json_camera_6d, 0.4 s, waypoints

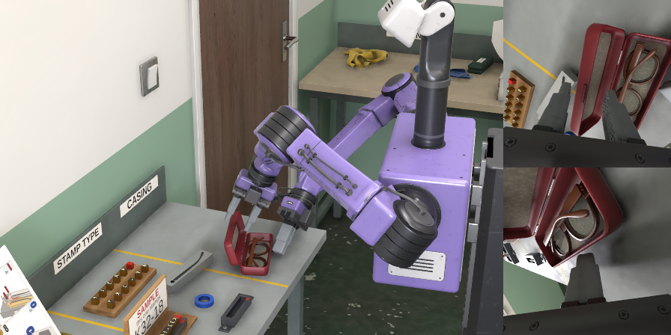R 69 201 2075, -42 88 -24, 41 42 81, 0. L -32 128 2033, -41 81 42, 91 41 9, 42. Base. Camera 1074, -1 -91 -42
{"right": {"position": [0.069, 0.201, 2.075], "rotation": [-0.811, -0.238, 0.534, 0.412, 0.416, 0.811], "gripper": 0.000}, "left": {"position": [-0.032, 0.128, 2.033], "rotation": [0.100, -0.416, 0.904, 0.906, 0.414, 0.090], "gripper": 0.042}, "base": [0.000, 0.000, 0.000]}

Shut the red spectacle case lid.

{"right": {"position": [0.069, 0.201, 2.075], "rotation": [-0.811, -0.238, 0.534, 0.412, 0.416, 0.811], "gripper": 0.000}, "left": {"position": [-0.037, 0.142, 2.040], "rotation": [0.100, -0.416, 0.904, 0.909, 0.407, 0.086], "gripper": 0.042}, "base": [0.000, 0.000, 0.000]}
